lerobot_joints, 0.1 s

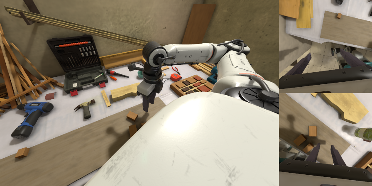R joints 83 81 -76 140 -85 96 51, 287 -300 80, 0 -1 -100, 14 -99 1, 47. L joints 116 74 -84 120 113 -112 51, 330 330 225, 1 0 -100, 0 -100 0, 128. Torso joints 358. Base. Camera 125 -59 459, 48 -51 -71, -73 -68 0
{"right_j1.pos": 82.9, "right_j2.pos": 81.1, "right_j3.pos": -75.9, "right_j4.pos": 140.3, "right_j5.pos": -85.5, "right_j6.pos": 95.9, "right_j7.pos": 51.1, "right_grip.pos": 37, "left_j1.pos": 116.2, "left_j2.pos": 73.8, "left_j3.pos": -84.0, "left_j4.pos": 120.2, "left_j5.pos": 113.2, "left_j6.pos": -112.4, "left_j7.pos": 51.3, "left_grip.pos": 100, "t1.pos": 358.3, "forward.pos": 0.0, "left.pos": 0.0, "turn_left.pos": 0.0}

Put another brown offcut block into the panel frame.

{"right_j1.pos": 85.8, "right_j2.pos": 69.4, "right_j3.pos": -79.6, "right_j4.pos": 136.7, "right_j5.pos": -86.2, "right_j6.pos": 95.4, "right_j7.pos": 55.2, "right_grip.pos": 37, "left_j1.pos": 116.0, "left_j2.pos": 74.0, "left_j3.pos": -84.1, "left_j4.pos": 120.3, "left_j5.pos": 113.0, "left_j6.pos": -112.1, "left_j7.pos": 51.1, "left_grip.pos": 100, "t1.pos": 360.1, "forward.pos": 0.0, "left.pos": 0.0, "turn_left.pos": 0.0}
